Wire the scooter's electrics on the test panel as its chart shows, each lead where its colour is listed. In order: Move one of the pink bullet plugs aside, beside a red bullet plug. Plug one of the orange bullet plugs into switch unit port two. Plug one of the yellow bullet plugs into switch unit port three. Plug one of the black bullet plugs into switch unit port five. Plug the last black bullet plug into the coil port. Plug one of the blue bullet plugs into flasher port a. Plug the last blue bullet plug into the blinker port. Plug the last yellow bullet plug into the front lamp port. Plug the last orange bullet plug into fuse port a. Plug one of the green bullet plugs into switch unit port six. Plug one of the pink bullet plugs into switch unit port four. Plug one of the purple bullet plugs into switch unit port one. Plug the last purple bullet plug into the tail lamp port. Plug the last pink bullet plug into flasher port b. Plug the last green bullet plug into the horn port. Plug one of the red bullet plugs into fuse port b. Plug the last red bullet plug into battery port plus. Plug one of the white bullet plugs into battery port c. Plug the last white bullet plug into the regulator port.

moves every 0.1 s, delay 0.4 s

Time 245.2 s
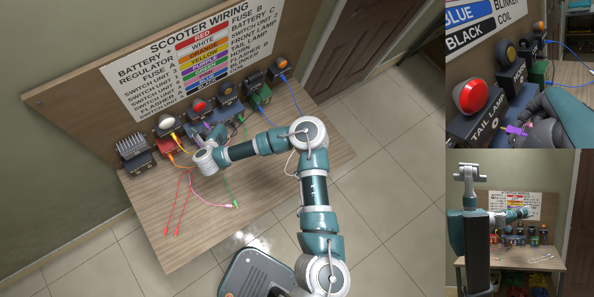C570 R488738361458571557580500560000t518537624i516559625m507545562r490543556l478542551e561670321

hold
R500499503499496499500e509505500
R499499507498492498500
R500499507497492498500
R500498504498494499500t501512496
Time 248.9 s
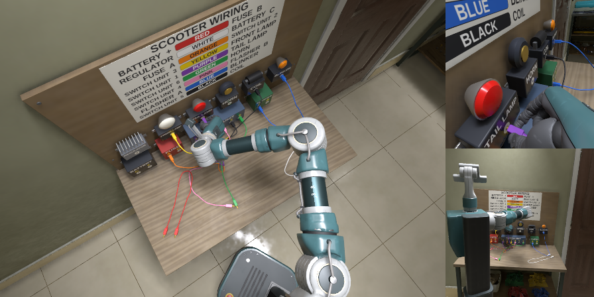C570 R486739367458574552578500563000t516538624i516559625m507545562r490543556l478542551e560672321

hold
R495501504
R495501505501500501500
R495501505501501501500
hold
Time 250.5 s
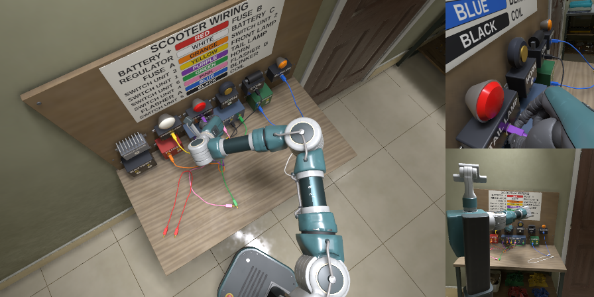C570 R485739368460574554580501559001t516536625i515561625m507545562r490543556l478542551e558672321

R513487475500510500500t500487500i500512500r500497504
R518488461500521500500i500509500m500499508r500498506l501498506e487495499
R520494450499531499500i500502500m500499507r500500504l500499503
R518503444499537499500m500500506r500500503l500500503
R517512443499538499500t500499500m500500504r500500502l500500502
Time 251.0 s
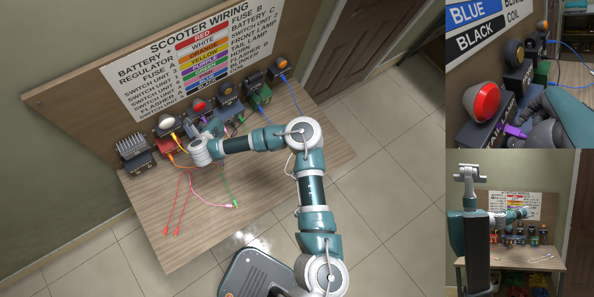C570 R488736362465574557586501551018t515525625i515572625m507544566r490541559l478541554e559671321

R516517444499538499500r500500502
R515518444498538499500r500500502
R514517445499539499500r500500502l501500501
R514519445499539499500
R514520446498539500500
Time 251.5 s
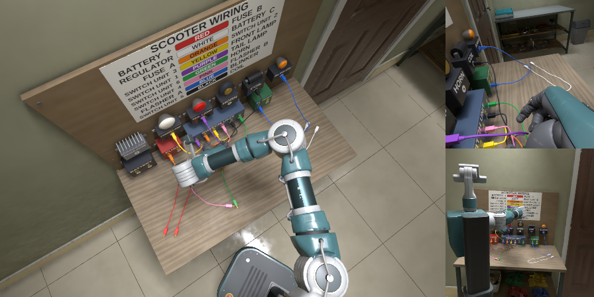C570 R499740336505575566600501492021t515522624i516572625m507543574r490541564l478540558e543673319

R514520446498539501500l500499501
R513520447499539501500e493499498
R513520447499539500500e500498500
R513519447499539500500e512506503
R515521449498538501500e521515505
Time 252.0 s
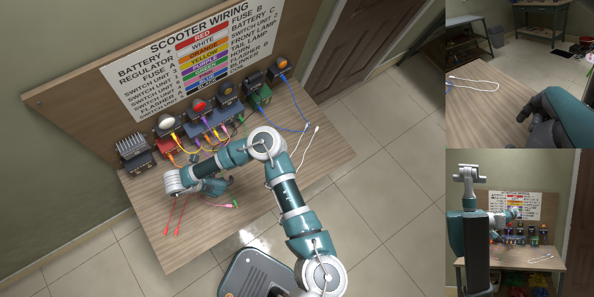C570 R507749308544576549573501432021t515522624i516572625m507543574r490541566l479539559e534678317

R510523457499535501500
R502525470499529501500
R487524502499518501500
R475520533
R473514541
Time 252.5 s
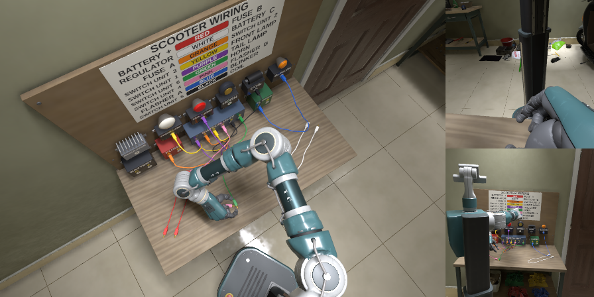C570 R513759285563576517525501403021t515522624i516572625m507543574r490541566l479539560e539681318

R480509532
R490504517
hold
hold
hold
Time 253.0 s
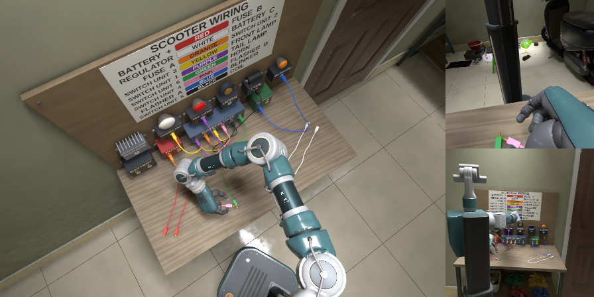C570 R503768296564577506509500400021t515522624i516572625m507543574r490541566l479539560e533687316

R506512491500501500500t500503500i500497500
R511524484500502500500t500504499i500496499
R511526485500502500500t501513497i501488497m500500498r500500498l500501498
R505519492t500502500i500498500m499500500r500499500l501500500
R502513496500501500500t500508499i500492499m500500499r500500499l500500499
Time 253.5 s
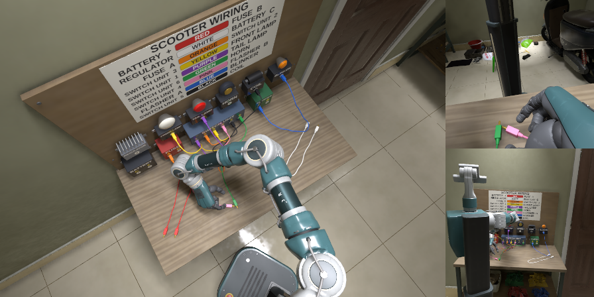C570 R504772295564577506509500400019t515523624i516571625m507543574r490541566l479539560e533688315

R501509498t499495502i499505502m500500501r500500501l500500501
Rr500500501
hold
Rt499496500
Rt499496500
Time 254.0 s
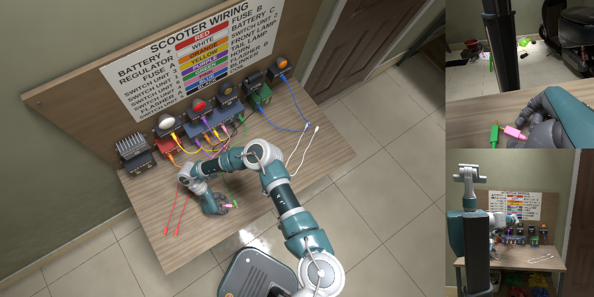C570 R507780292564576504507500400007t515531623i516563624m506543573r490540565l479539559e533693314

Rt499503500i500496500
R500500499i500494500
R500501499t499505500i500493500
R501501498500499500500t499505500i500493500
Rt499505500i501493500
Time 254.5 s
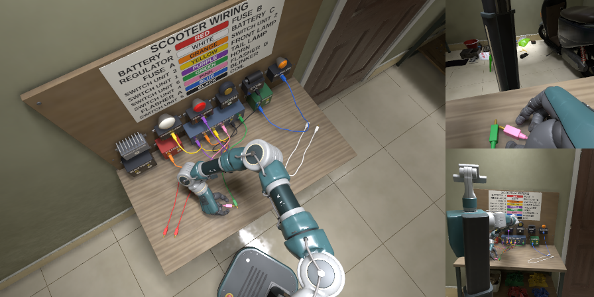C570 R507780292564577504507500400013t516527625i515567626m506543574r490540566l478539559e533693314

R501501499t499505500i501492499
Rt499505499i501492499
Rt499502499i500497499
Rt500511497i502488496m500500499r500500499l501500499
Rt501521492i504479491m500500497r500500497l501500497
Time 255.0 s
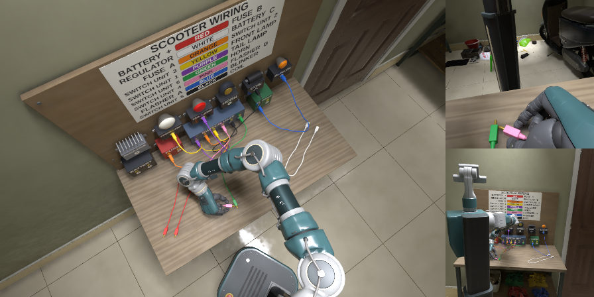C570 R506780292564577505508500400003t516532625i516558626m506543574r490540566l478539559e532693314

Rt502528488i505474487
Rm500500497r500500497
Ri505474487m500500497r500500497l500500498
R501497499t501526489m500500497l500500498
R501492499m500500497r500500497l501501498
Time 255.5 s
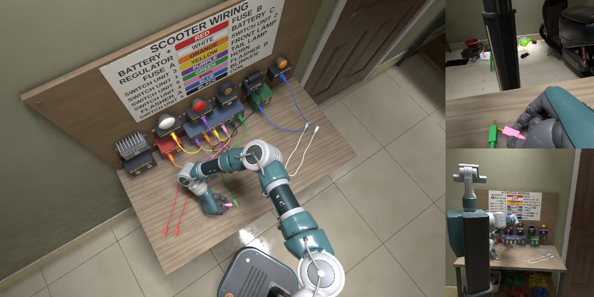C570 R506780292564577505508500400000t517535624i516555626m506543571r490540563l479539557e532693314

R501485499t501523491i504477489m500500497r500500497l501501498
R500482498t501515495i502484494m500500497l500501498
R500487499t502512496i502488495m500500497r500501497l500500498
Ri502487495m500500497l500500498
Rm500501498l500501498
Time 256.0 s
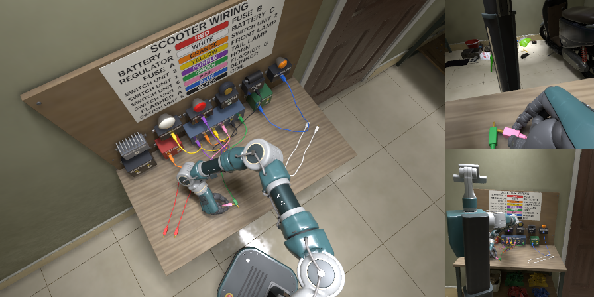C570 R507776292564577505508500400000t515535624i517555626m507544567r490540559l479540554e533692315

Rr499501499
R501498498
R501489498500498500500
R502478499500495500500m500501499r500502499
R506470501501488501500
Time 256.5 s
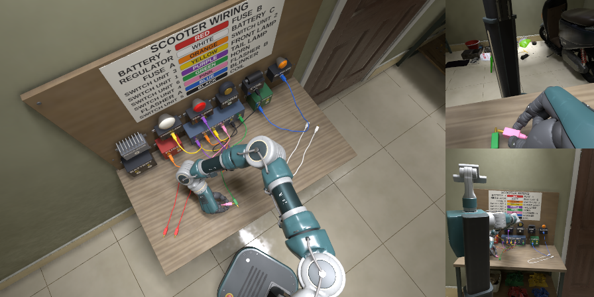C570 R506774292564577505508500400001t515534624i516556626m507544563r490541556l478541551e534690315

R512469503501480500500e503478504
R521476508500476500500t503515495i503484494
R529485513500475499500t503518494i503482493
R535493516500475500500t504520493i504479491
R536497516500475500500t504523491i505477489
